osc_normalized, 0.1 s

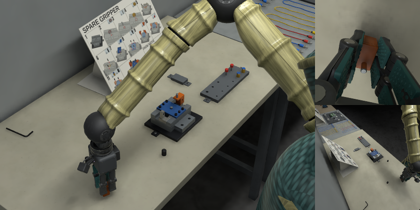R 669 87 41, 0 0 -100, 95 -32 0, 21. Base. Camera -110 747 1164, 51 -59 -63, -75 -66 0

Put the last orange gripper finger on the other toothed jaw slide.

[0.000, 0.000, 0.000, 0.000, 0.000, 0.000, 1.00, 0.000, 0.000, 0.000]
